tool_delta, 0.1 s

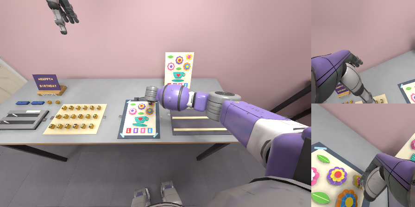R -34 561 452, 0 100 0, -1 0 100, 0, tips 21 44 80, 17 48 124, 6 44 75, -10 40 66. L -285 104 418, 0 100 0, 20 0 -98, 96, tips 15 12 123, 21 -106 124, 4 -106 125, -13 -107 122. Base. Head -11 52. Camera 596, 0 78 62, 100 0 0

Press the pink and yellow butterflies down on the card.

R467504502500500500500t500500500i500500500m500500500r500500501 L499500500 B500500500
